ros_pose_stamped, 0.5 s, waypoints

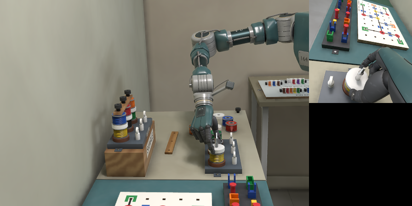R 558 59 82, -21 27 -94, 78 62 1, 31, tips 16 15 124, 15 77 125, 6 45 63, -10 42 56, -22 42 51. Base. Camera 1220 1091 620, -38 -87 -30, -91 42 -6
pose: {position: {x: 0.5583, y: 0.0588, z: 0.0815}, orientation: {x: -0.426, y: -0.888, z: -0.076, w: 0.152}}
gripper: {position: 0.0312}
thumb: {thumb_x: 0.0155, thumb_y: 0.0147, thumb_z: 0.1243}
index: {index_x: 0.0149, index_y: 0.0769, index_z: 0.1255}
middle: {middle_x: 0.0065, middle_y: 0.0450, middle_z: 0.0629}
ring: {ring_x: -0.0104, ring_y: 0.0422, ring_z: 0.0560}
little: {little_x: -0.0219, little_y: 0.0415, little_z: 0.0513}
base: {forward: 0.0000, left: 0.0000, turn_left: 0.000}

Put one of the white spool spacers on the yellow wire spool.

pose: {position: {x: 0.5585, y: 0.0583, z: 0.0788}, orientation: {x: -0.427, y: -0.888, z: -0.077, w: 0.151}}
gripper: {position: 0.0303}
thumb: {thumb_x: 0.0155, thumb_y: 0.0142, thumb_z: 0.1243}
index: {index_x: 0.0149, index_y: 0.0775, index_z: 0.1260}
middle: {middle_x: 0.0065, middle_y: 0.0450, middle_z: 0.0628}
ring: {ring_x: -0.0102, ring_y: 0.0421, ring_z: 0.0561}
little: {little_x: -0.0211, little_y: 0.0406, little_z: 0.0520}
base: {forward: 0.0000, left: -0.0002, turn_left: 0.000}
